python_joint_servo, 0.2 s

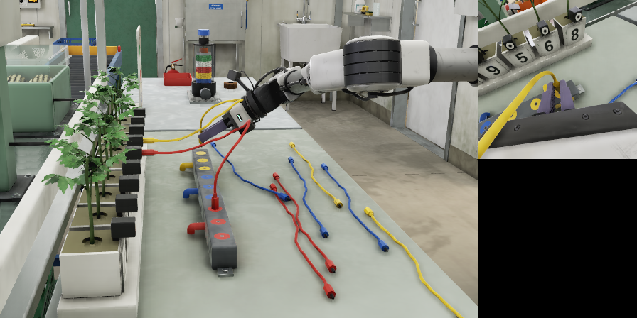R joints 0 93 105 99 149 64 -92, 749 -470 83, 72 -40 -56, -49 -87 0, 11. Torso joints 673. Base. Camera 1168 811 432, -35 -89 -29, -93 36 2
arm.servo_j([-0.009, 1.620, 1.830, 1.725, 2.594, 1.119, -1.598])
arm.gripper.move(0.011)
torso.move(0.673)
base.move(0.000, 0.000, 0.000)

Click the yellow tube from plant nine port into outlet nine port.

arm.servo_j([-0.008, 1.620, 1.830, 1.725, 2.593, 1.120, -1.597])
arm.gripper.move(0.000)
